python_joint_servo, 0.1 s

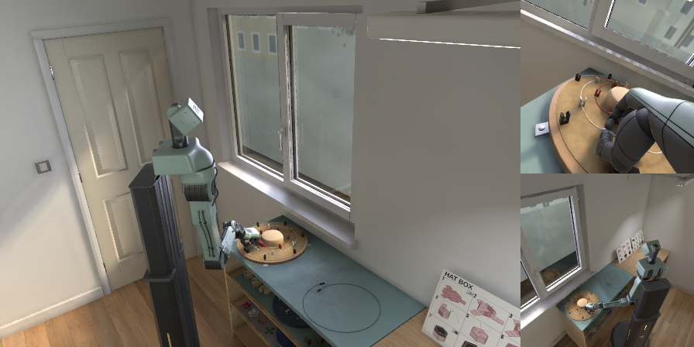R joints -85 5 83 -32 -53 67, 200 555 28, -3 26 -96, 83 55 12, 0, tips 26 44 130, 25 65 132, 8 54 76, -13 52 68. Torso joints 767. Base. Camera 435 -1442 1381, -7 91 -41, 100 5 -6
arm.servo_j([-1.481, 0.090, 1.443, -0.558, -0.921, 1.170])
arm.gripper.move(0.000)
arm.move_thumb(0.026, 0.044, 0.130)
arm.move_index(0.025, 0.065, 0.132)
arm.move_middle(0.008, 0.054, 0.076)
arm.move_ring(-0.013, 0.052, 0.068)
torso.move(0.767)
base.move(0.000, 0.000, 0.000)

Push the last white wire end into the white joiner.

arm.servo_j([-1.482, 0.090, 1.441, -0.559, -0.920, 1.174])
arm.move_thumb(0.026, 0.042, 0.130)
arm.move_index(0.025, 0.066, 0.131)
arm.move_ring(-0.013, 0.052, 0.067)
